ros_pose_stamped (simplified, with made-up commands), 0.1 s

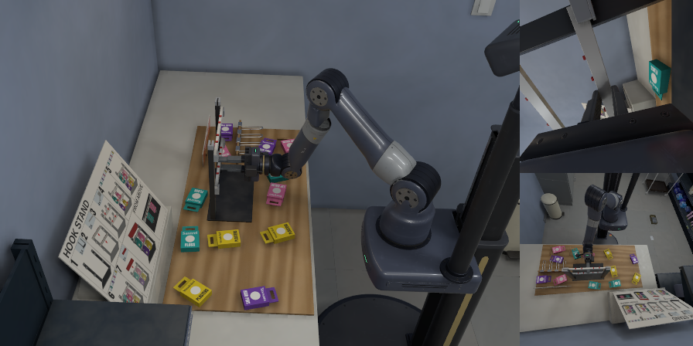R 618 -221 144, 100 0 0, 0 1 -100, 21. Base. Camera 498 1147 1277, 0 -76 -65, -100 -2 3
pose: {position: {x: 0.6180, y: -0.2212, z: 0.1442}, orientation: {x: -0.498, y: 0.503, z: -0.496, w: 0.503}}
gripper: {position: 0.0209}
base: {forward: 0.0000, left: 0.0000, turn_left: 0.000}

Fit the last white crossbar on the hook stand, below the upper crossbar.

pose: {position: {x: 0.6181, y: -0.2208, z: 0.1400}, orientation: {x: -0.501, y: 0.500, z: -0.499, w: 0.500}}
gripper: {position: 0.0000}
base: {forward: 0.0001, left: -0.0001, turn_left: 0.000}
